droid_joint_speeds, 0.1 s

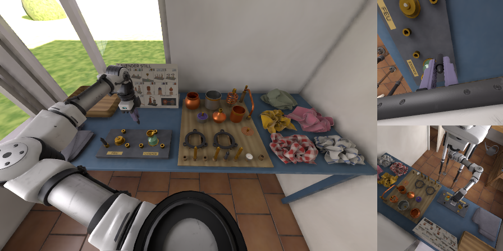R joints -76 100 88 90 -100 -92 76, 715 283 162, 0 0 -100, 100 0 0, 15. Torso joints 582. Base. Camera 250 2 613, 68 2 -74, 3 -100 0

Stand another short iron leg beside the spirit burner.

[0.04, -0.09, 0.12, -0.63, 0.10, 0.04, 0.61, 1.00, -0.002, 0.000, 0.000, 0.00]
